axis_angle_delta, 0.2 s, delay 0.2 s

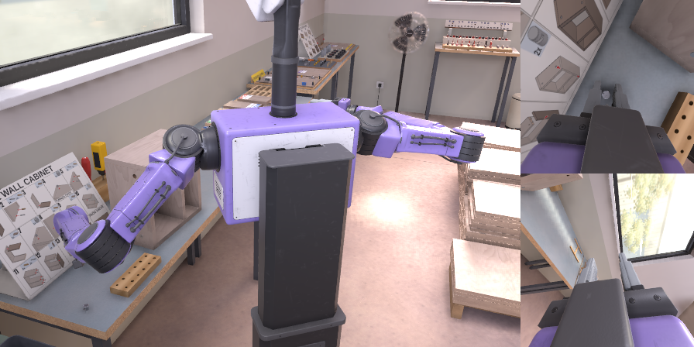R 474 -268 1189, 69 72 -1, 0 1 100, 42. L 316 515 823, 48 -15 -87, -31 -95 0, 24. Base. Camera -975 370 1663, 87 -26 -42, -29 -96 1

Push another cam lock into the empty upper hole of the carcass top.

right position: 0.0 0.0 0.0
left position: 0.0 0.0 0.0; gripper: 0.0
base: 0.0 0.0 0.0
